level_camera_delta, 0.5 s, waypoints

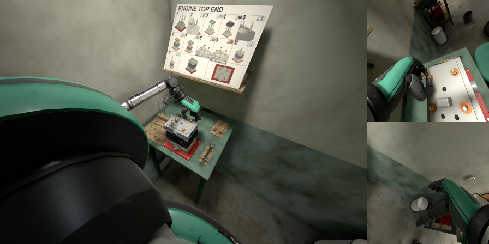R 577 146 -108, 0 100 0, 68 0 73, 96, tips 15 -12 123, 21 106 124, 4 106 125, -13 107 122, -28 104 102. L 39 455 458, 1 100 1, -96 0 29, 2, tips 21 -34 107, 18 -58 109, 7 -46 62, -10 -43 56, -22 -42 51. Base. Head 43 45. Camera 640, 0 71 70, 100 1 0

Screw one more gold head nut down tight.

R501501499500500500500 L498502498500500500502t501502500i500499500m500500500r500500500l501501501 B500500500
